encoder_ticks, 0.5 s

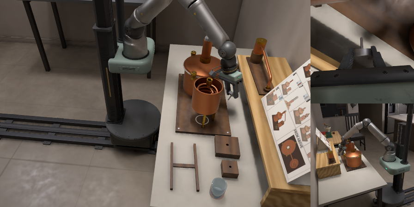R joints 36 38 0 91 4 33 107, 563 -368 820, 28 -15 -95, -52 81 -28, 40. Torso joints 402. Base. Camera 282 -1342 1596, -7 74 -67, 100 10 1
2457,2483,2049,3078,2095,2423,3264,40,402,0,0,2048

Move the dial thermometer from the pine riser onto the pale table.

2402,2392,2065,3102,2085,2505,3272,30,402,0,0,2048
